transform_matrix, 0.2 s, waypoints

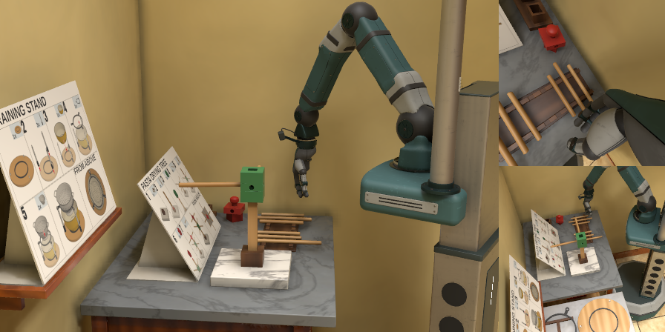R 448 -101 133, -40 46 -79, 51 -60 -61, 21, tips 15 29 124, 22 64 125, 4 65 126. Base. Camera -518 1695 754, 53 -81 -26, -84 -54 0
matrix: 0.758 0.512 -0.405 0.448 0.652 -0.602 0.460 -0.101 -0.008 -0.613 -0.790 0.133; gripper: 0.021; thumb: 0.015 0.029 0.124; index: 0.022 0.064 0.125; middle: 0.004 0.065 0.126
base: 0.000 0.000 0.000

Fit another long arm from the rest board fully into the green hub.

matrix: 0.858 0.407 -0.315 0.451 0.514 -0.686 0.515 -0.141 -0.006 -0.604 -0.797 0.091; gripper: 0.020
